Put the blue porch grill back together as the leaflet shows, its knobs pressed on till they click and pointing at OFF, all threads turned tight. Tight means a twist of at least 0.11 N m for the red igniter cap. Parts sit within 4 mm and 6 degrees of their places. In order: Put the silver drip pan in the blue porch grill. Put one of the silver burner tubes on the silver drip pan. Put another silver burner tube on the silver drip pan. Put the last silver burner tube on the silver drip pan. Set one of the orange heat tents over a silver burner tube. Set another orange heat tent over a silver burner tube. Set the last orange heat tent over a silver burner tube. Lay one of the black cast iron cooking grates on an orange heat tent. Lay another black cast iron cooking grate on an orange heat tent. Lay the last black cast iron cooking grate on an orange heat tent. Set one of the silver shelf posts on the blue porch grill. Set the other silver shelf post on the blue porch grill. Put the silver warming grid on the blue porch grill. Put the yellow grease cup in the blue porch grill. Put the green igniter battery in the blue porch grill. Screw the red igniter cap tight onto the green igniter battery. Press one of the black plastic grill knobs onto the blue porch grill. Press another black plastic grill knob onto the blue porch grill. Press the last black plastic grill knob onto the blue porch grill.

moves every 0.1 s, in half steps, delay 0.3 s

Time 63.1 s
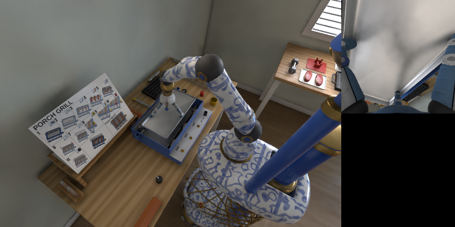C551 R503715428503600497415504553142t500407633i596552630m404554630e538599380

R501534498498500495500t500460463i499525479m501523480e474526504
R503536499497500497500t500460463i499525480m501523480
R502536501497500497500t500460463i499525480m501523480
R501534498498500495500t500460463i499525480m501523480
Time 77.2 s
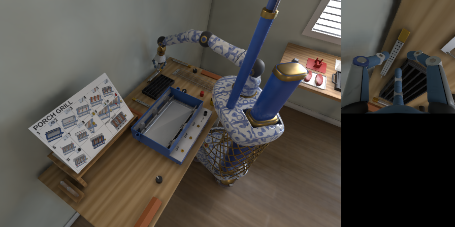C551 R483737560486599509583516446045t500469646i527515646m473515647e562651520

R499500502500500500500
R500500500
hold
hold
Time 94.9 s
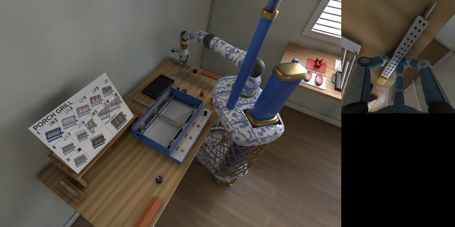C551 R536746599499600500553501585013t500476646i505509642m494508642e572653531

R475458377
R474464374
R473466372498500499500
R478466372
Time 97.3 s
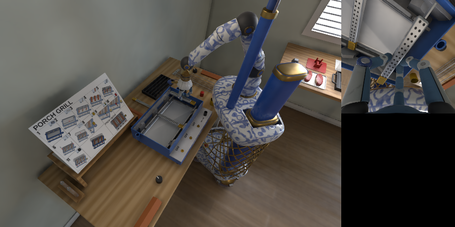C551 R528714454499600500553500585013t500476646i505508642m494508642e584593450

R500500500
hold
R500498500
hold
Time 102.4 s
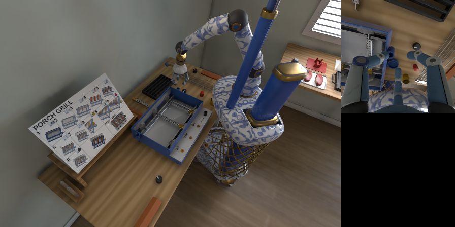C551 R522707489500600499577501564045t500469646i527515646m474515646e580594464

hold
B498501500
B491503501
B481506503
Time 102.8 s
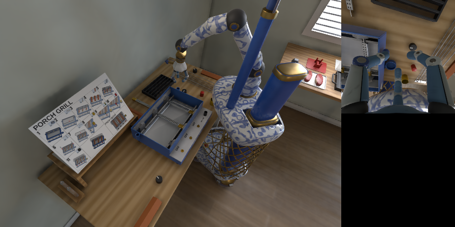C551 R522707493499600500579501562045t500469646i527516646m474515646e580594465

R500498496 B471509505
B464511506
B459513506
B456513506
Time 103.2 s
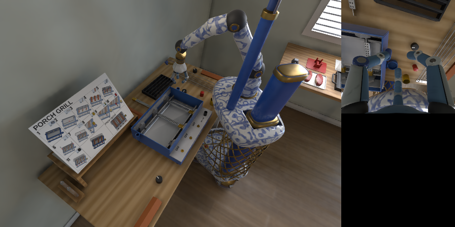C551 R521707486499600499578501562045t500469646i527516646m474515646e579594457

B455514506
B457513506
B461512506
B468510505
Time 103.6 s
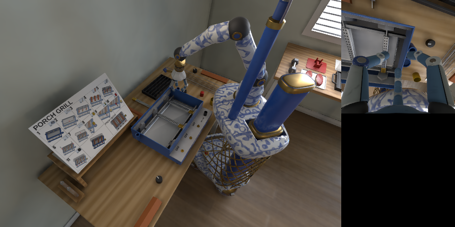C551 R519707465499600500577501564045t500469646i527516646m474515646e577594436

B477507504
B486504502
hold
B498502500
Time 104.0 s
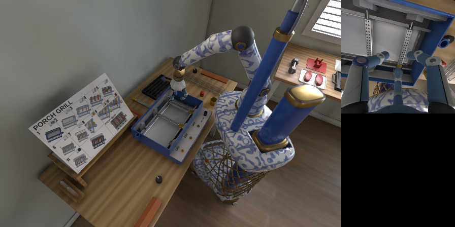C551 R517707447499600500576501565045t500469646i527516646m474515646e576594421

B497504501
B495506501
B495506502
B495505501
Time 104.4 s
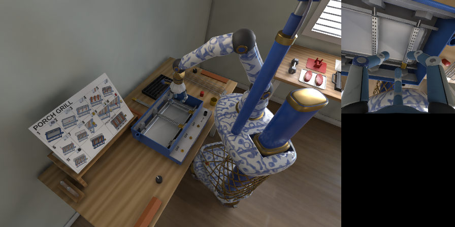C551 R517707444499600500576501565045t500469646i527516646m474515646e576594419

B497503501
hold
B500501500
hold
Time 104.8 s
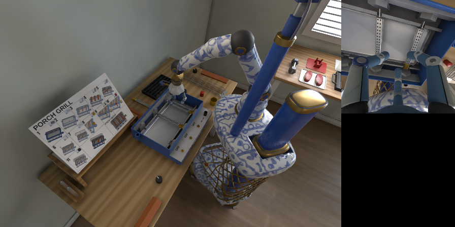C551 R515707441499600500576501566045t500469646i527516646m474515646e574594416

B499501500
hold
B499501500
B499502500
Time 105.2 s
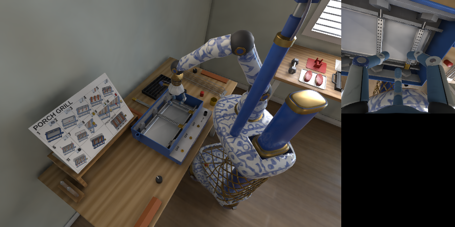C551 R515707441499600500576501566045t500469646i527516646m474515646e574594416

B498502501
B498502501
B498502500
B498502500
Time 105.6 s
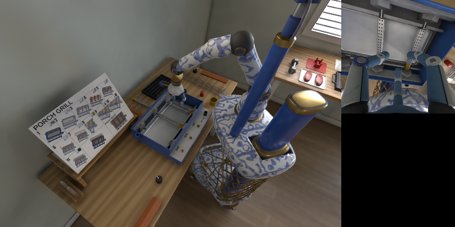C551 R514707440499600500575501566045t500469646i527516646m474515646e573594415

R500500500 B497503501
B497503501
B497503501
B497503500
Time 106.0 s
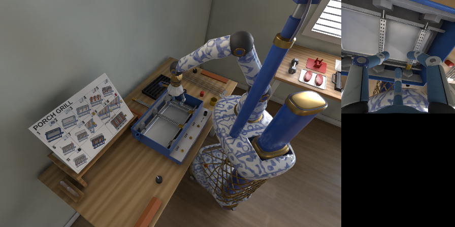C551 R514707439499600500575501566045t500469646i527516646m474515646e572594413

B497504500
B497504501
B497504501
B496503501
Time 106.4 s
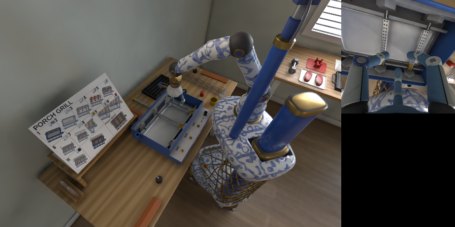C551 R513707437499600500575501566045t500469646i527516646m474515646e572594412

B496503501
B496504501
B497504501
B497504501
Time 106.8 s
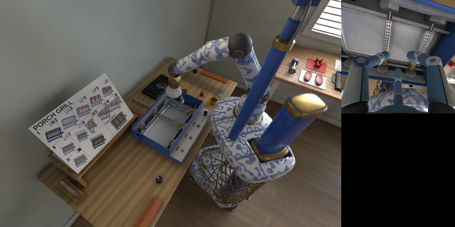C551 R511707435499600500575501566045t500469646i527516646m474515646e570594410

B496504501
B496504500
B496504500
B497504501
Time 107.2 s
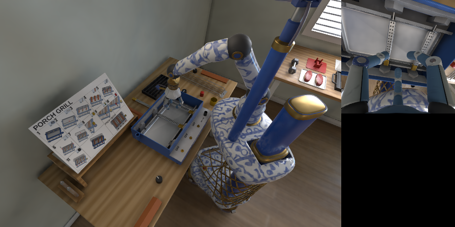C551 R510707432499600500575501566045t500469646i527516646m474515646e569594408

B497504501
B497504501
B496504501
B496504501
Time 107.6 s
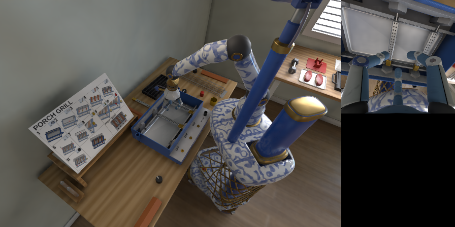C551 R509707430499600500575501566045t500469646i527516646m474515646e568594406

B497504501
B497503501
B497503500
B497503500
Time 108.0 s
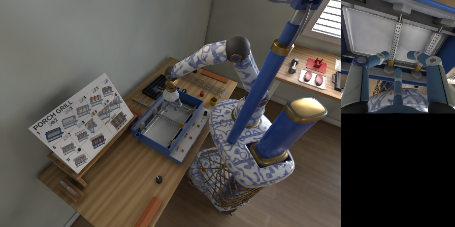C551 R507707428499600500575501567045t500469646i527516646m474515646e566594403

B497503501
B498503501
B498502500
B498502500
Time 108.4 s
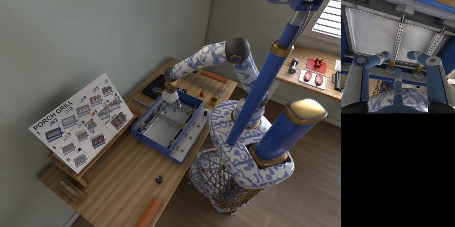C551 R506707426499600500574501567045t500469646i527516646m474515646e565594402

B498502501
B499502501
B499502500
hold
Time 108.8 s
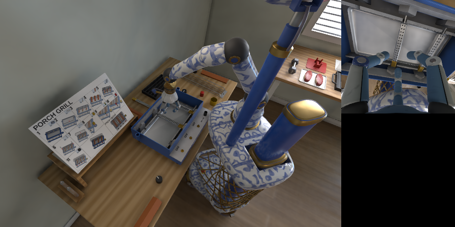C551 R506707425499600500574501567045t500469646i527516646m474515646e565594401

B499501500
hold
hold
B499500500
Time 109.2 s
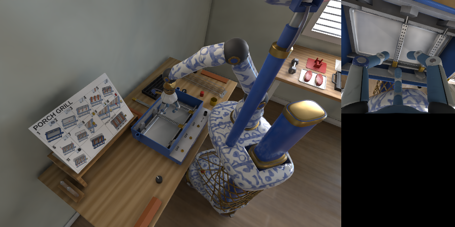C551 R505707424499600500574501567045t500469646i527516646m474515646e564594400

B496503501
B492509502
B487514503
B483519504
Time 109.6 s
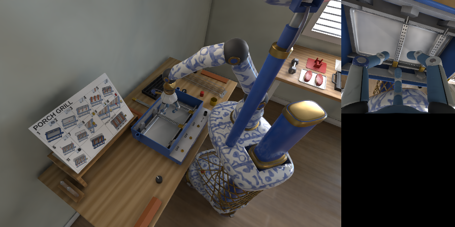C551 R505707424499600500574501567045t500469646i527516646m474515646e564594399

B480522505
B478525505
B476526505
B475527505
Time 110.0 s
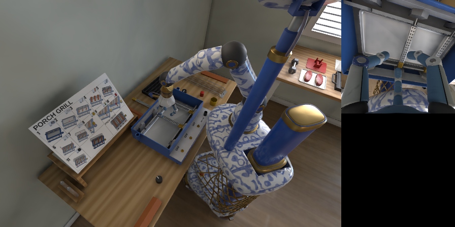C551 R500707415499600500574501568045t500469646i527516646m474515646e558594390

B476526506
B477525505
B480522504
B484518504
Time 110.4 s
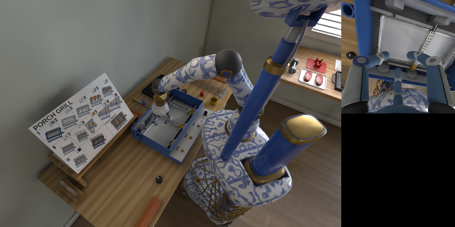C551 R491707400499600500573501569045t500469646i527516646m474515646e550594376

B488513503
B493507502
hold
hold
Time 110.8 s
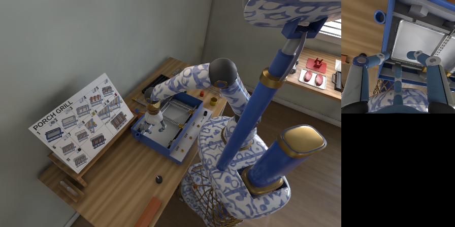C551 R485707388500600500572501570045t500469646i527516646m474515646e545594366

hold
hold
R494498530500498500500
R487496568502494501500
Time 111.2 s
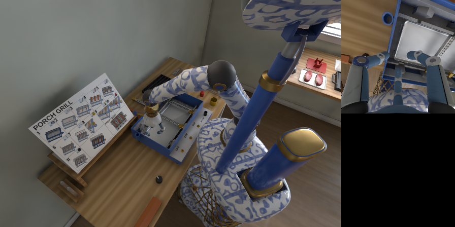C551 R484707387499600500571501570045t500469646i527516646m474515646e544594365

R480496600501492503500
R478494616503490503500
R476494624503490503500
R475494622503490503500
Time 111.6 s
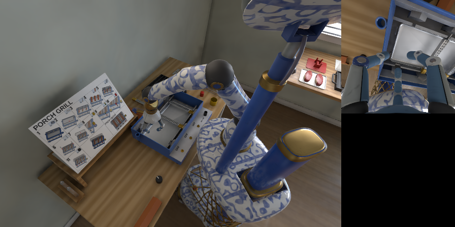C551 R482707396499600500569500572045t500469646i527515646m474515646e541596371

R479494604503492503500
R484494584503494503500
R487498568501494503500
R487504568502494501500
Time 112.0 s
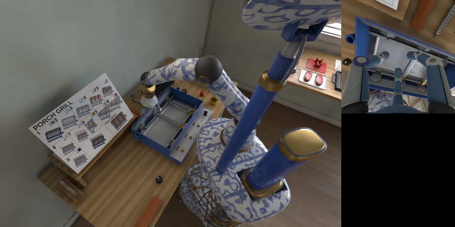C551 R477706422497600501564501577045t500469646i527516646m474515646e535601383

R482518586504494502500
R479536604503492503500
R479558608503492503500
R481576603503492503500
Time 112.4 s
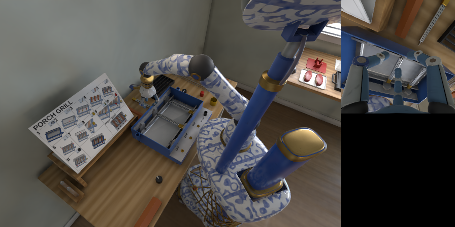C551 R474706436496600502561501579045t500469646i527516646m474515646e532605390

R481584598503492503500
R481586592503492503500
R486578566503494503500
R491562537
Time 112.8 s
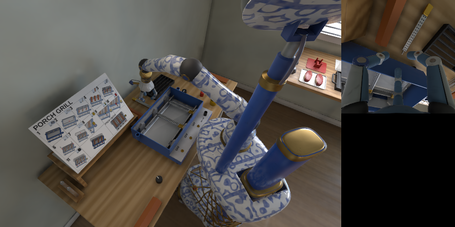C551 R469719461495600503555500583045t500469646i527516646m474515646e525626409

R495538517503498503500
R497520507
hold
hold
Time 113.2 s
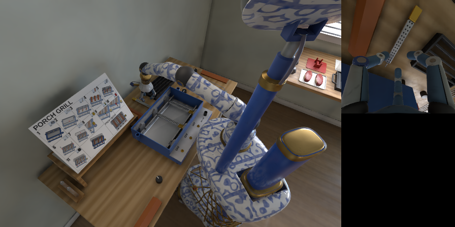C551 R466733473494600504553500585045t500469646i527516646m474515646e523640417

hold
hold
R502500501
hold
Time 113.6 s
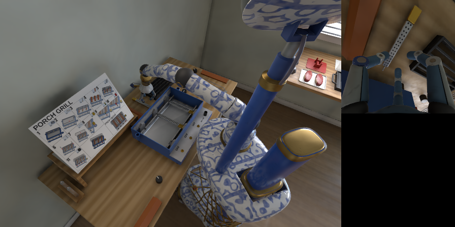C551 R466736474493600504552500585045t500469646i527516646m474515646e523641418

hold
hold
R494516498
R488532497
R492540499
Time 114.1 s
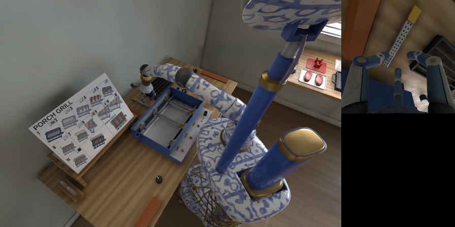C551 R466736474493600505552500585045t500469646i527516646m474515646e523641418

R498540499
R500540500
R500538500
R500524500
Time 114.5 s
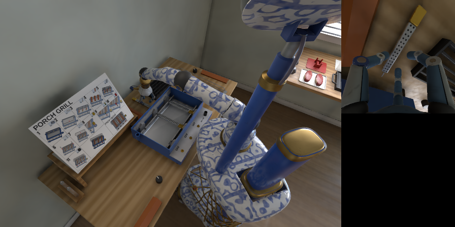C551 R464744474493600505552500585045t500469646i527516646m474515646e522648419

hold
R501502498m499501501
Rt500502500i498499500m501500501
Rt500505500i496498500m503498501
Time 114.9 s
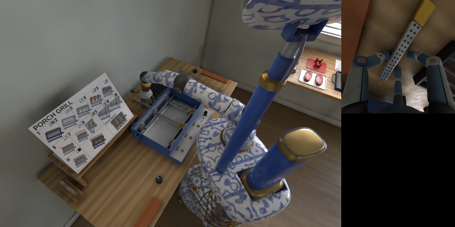C551 R464749474493600505552500585045t500469646i527516646m474515646e522652420

hold
Rt500505500i496498500m504498500
Rt500499500i496497500m504497500
Ri496497500m504498500
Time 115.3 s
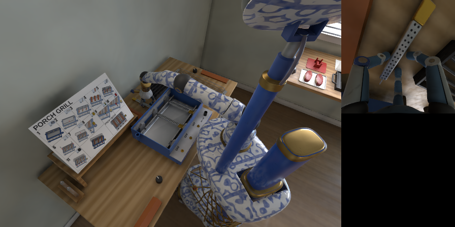C551 R465749474493600505552500585039t500473647i524514646m475514646e522651420

Ri496497500m504498500
Ri496498500m504498500
Ri496498500m504498500
Ri496497500m503498500
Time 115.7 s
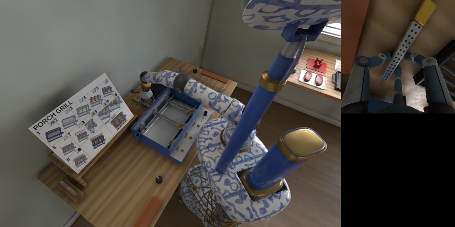C551 R464749474493600505552500585034t500472647i520511647m479512646e522651420

Ri496497500m503498501
Ri495497500m503498501
Ri495497500m503498501
Ri500500499m504497500
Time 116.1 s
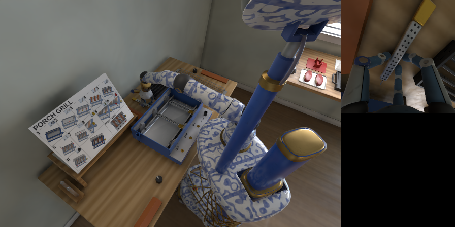C551 R464749473493600505552500585028t500472647i515509647m483510646e522651420

Rm505497500
Rm505497500
Rt500501500i499499500m501499500
Rt500511496i487492494m511493493
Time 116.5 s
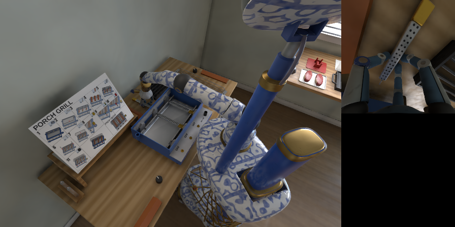C551 R464749473493600505552500585023t500471647i513508647m487508647e522651420

Rt500522491i476486484m522487483
Rt500528487i472483477m528482476
Rt500527486i479484481m522483480
Rt500526487i477484480m524483479
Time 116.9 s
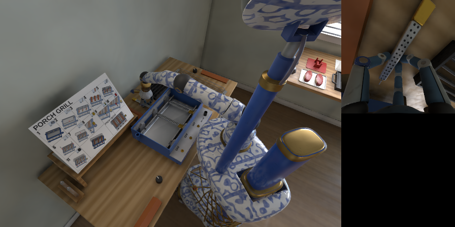C551 R464749473493600505552500585013t500473646i506506644m494506644e522651420

hold
hold
hold
hold
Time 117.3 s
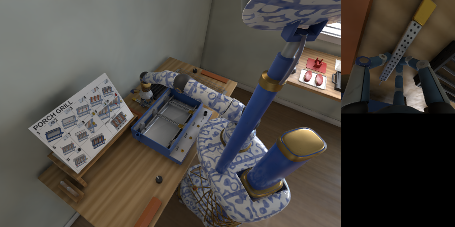C551 R464749473493600505552500585012t500474646i506506643m495506644e522652420

R500498500
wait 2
R500466500
R500430500
R500398500
R502380501
R503372497500498500500e511430479
R508372486501492498500
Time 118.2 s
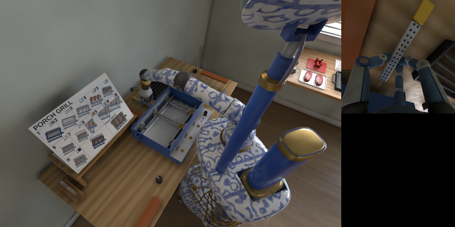C551 R464740473492600505552500585012t500474646i506506643m495506643e523643418

R524388458500474496500
R542406431500454496500
R549418412500442496500
R554424406500436494500
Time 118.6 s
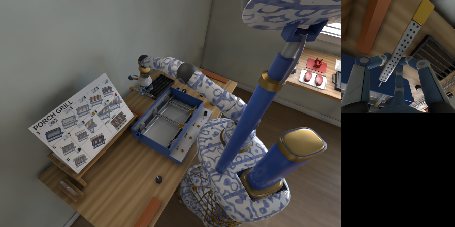C551 R465713471493600505548499588012t500474646i506506643m495506643e527625412

R555432404501432492500
R556442402500430494500
R556462402499424493500
R554482407499420493500
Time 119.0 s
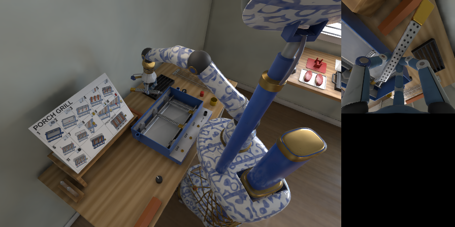C551 R476696453494600503506497600012t500474646i506506643m495506643e539602399

R549502412499418493500
R545516419499418493500
R537522427497418492500
R529522434496420494500
